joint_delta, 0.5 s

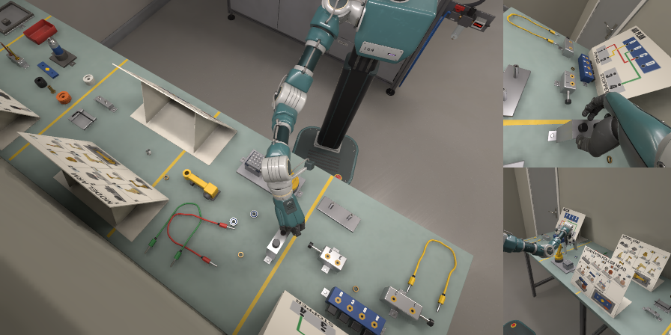R joints 54 12 -18 58 44 -77 -35, 718 -103 118, 1 0 -100, 71 71 0, 36, tips 15 22 124, 24 73 125, 6 72 125, -10 40 66, -22 39 60. Torso joints 761. Base. Camera 1037 -130 1076, -43 -14 -89, -33 94 0

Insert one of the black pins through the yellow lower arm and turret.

R496500500500500503499489t500505500i500494500m500494500r500500500l500500500 B500500500
